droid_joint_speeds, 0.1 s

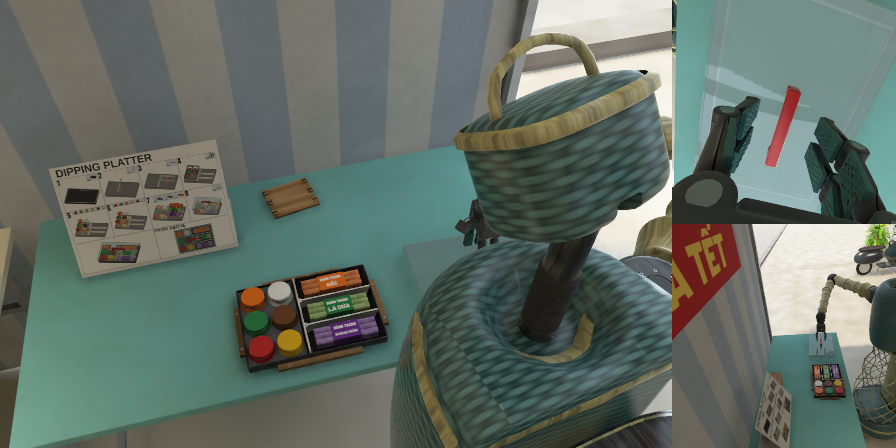R joints 100 67 55 131 76 68 -14, 518 -302 915, 0 0 -100, 98 -19 0, 61. Torso joints 763. Base. Camera -215 349 2039, 63 -24 -74, -38 -92 -3

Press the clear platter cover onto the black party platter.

[0.01, -0.01, 0.01, 0.00, 0.01, 0.01, 0.01, 0.46, 0.000, 0.000, 0.000, 0.00]
